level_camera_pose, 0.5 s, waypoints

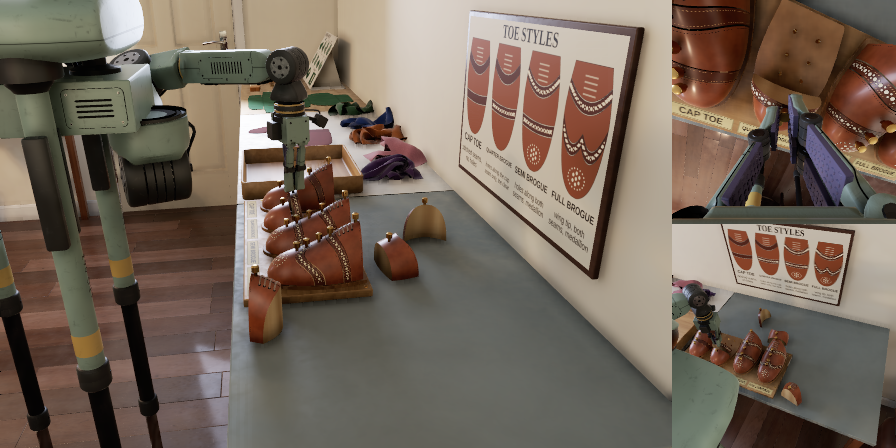R -101 392 1171, -1 100 0, 48 0 -88, 9. Base. Camera 1312, -1 39 92, 100 1 0
R475598543499600500548500412009 B500500500

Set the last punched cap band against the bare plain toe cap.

R474599543497600499548501412000
